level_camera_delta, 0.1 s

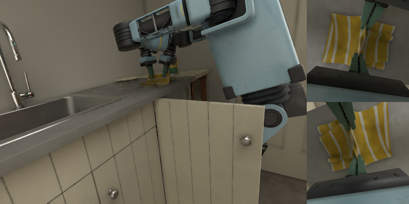R -19 108 1015, 17 98 -12, -61 1 -79, 3. L 55 107 957, -27 94 21, 61 0 80, 3. Base. Camera 1064, -3 26 96, 99 12 0

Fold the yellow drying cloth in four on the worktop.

R500493500500500500497 L500493500500500500498 B500500500
